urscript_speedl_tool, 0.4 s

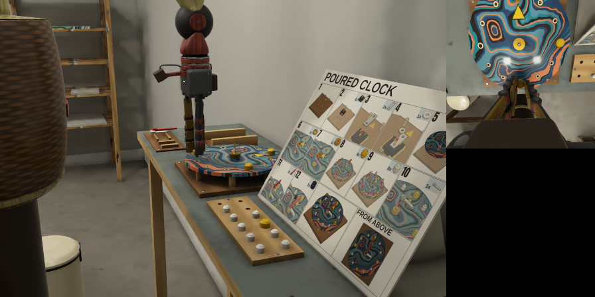R -63 285 1047, 0 100 0, 31 0 -95, 17. Base. Camera 369, 0 27 96, 100 1 0

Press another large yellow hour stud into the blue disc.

speedl(in_tool([-0.002, -0.001, 0.022, 0.00, 0.00, 0.00]), a=5)
rq_move(255)
set_base([0.000, 0.000, 0.000])
